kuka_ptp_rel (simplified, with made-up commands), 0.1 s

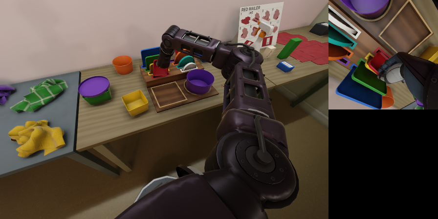R joints 86 63 -84 83 74 -66 -138, 610 -390 148, 89 -22 -40, -36 21 -91, 0, tips 13 35 104, 20 46 106, 5 45 104, -9 36 47, -18 35 42. Torso joints 578. Base. Head -36 53. Camera 111 -46 511, 48 -35 -80, -59 -81 0

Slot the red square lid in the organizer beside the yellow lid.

PTP_REL {A1 -0.43, A2 0.73, A3 -0.16, A4 1.59, A5 -1.39, A6 0.97, A7 1.04}
